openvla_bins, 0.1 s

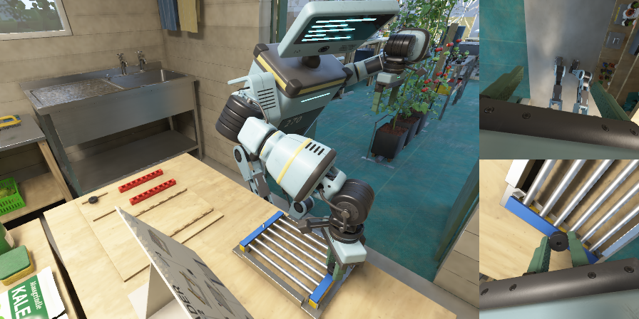R 227 261 600, 2 86 51, -11 -51 85, 29. L 548 -209 954, 2 86 52, -81 32 -50, 110. Base. Camera 597, -2 -86 -51

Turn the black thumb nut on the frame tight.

128 128 128 129 151 141 53 128 128 128 128 128 128 255 128 128 128
